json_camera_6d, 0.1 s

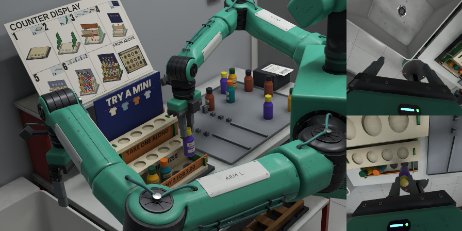R 43 47 1573, 9 88 46, 65 -40 65, 23. L -229 165 1192, 8 88 46, 32 -46 83, 110. Base. Camera 939, -8 -88 -46
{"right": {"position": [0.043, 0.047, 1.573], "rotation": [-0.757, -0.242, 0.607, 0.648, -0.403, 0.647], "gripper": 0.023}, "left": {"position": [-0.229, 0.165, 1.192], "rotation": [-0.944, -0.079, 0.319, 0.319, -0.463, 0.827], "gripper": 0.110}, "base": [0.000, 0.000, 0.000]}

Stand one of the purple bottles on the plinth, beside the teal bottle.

{"right": {"position": [0.010, 0.081, 1.564], "rotation": [-0.725, -0.265, 0.636, 0.684, -0.386, 0.619], "gripper": 0.000}, "left": {"position": [-0.229, 0.165, 1.192], "rotation": [-0.944, -0.080, 0.319, 0.319, -0.463, 0.827], "gripper": 0.110}, "base": [0.000, 0.000, 0.000]}
